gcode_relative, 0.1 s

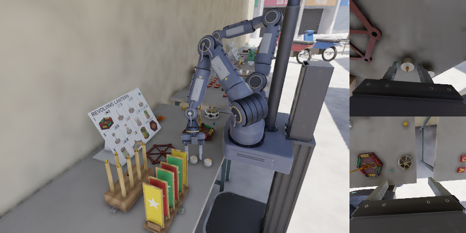R 341 -352 1147, 0 0 -100, 0 -100 0, 110. L 283 216 844, -17 30 -94, -87 -48 0, 54. Base. Camera 8 988 1460, 40 -81 -43, -90 -43 -2

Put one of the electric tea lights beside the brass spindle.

T2 G91 G1 X0.0 Y0.0 Z0.0 A0.0 B0.0 C0.2 S14.2
